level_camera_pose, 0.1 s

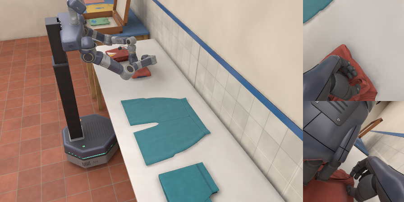R -52 1186 2049, -13 91 40, -29 -42 86, 24, tips 15 29 124, 21 67 125, 4 68 125, -13 65 122, -27 67 110. L -163 1183 1991, -14 91 40, -29 -42 86, 21, tips 15 -30 124, 21 -66 125, 4 -66 125, -13 -63 122, -28 -65 110. Base. Camera 1226, 1 62 79, 100 -1 0
R487797762487591540471458586024t500500500i500500500m500500500r500500500l500500500 L459796748486591540471458586021t500500500i500500500m500500500r500500500l500500500 B500500500

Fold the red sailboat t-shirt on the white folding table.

R487797763487591540471458586008t501512497i500494500m500497499r500499500l500498500 L459796748486591540471457586005t501488496i500507498m500504499r500501500l500501500
